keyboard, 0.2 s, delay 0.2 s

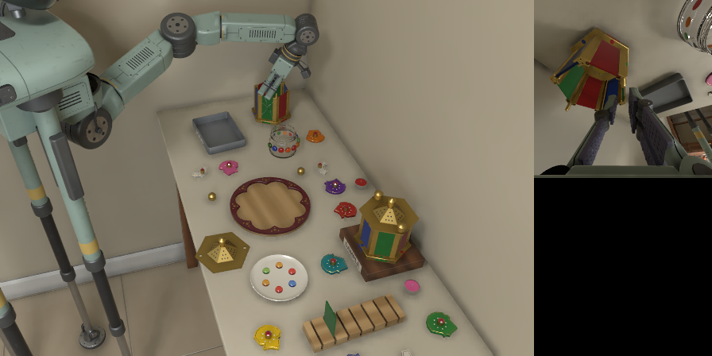R 16 871 1424, -44 89 12, -27 0 -96, 19. Base. Camera 1775, 1 66 75, 100 -2 0

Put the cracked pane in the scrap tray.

> d1 f1
